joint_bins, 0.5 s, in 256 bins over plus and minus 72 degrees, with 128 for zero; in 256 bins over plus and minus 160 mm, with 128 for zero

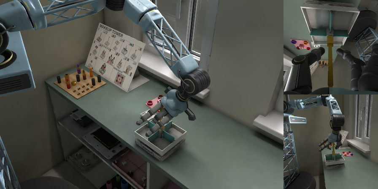R joints -10 81 -56 89 74 86 87, 650 -182 170, -22 45 -86, -92 -38 4, 37, tips 0 -31 176, 30 124 157, 0 29 178, -30 124 157. Torso joints 711. Base. Camera 165 -1034 1009, 33 73 -59, 91 -41 0

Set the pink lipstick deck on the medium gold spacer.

119 114 120 138 120 134 129 66 128 128 128 128 128 128 128 128 128 128 128 128 127 128 128 128
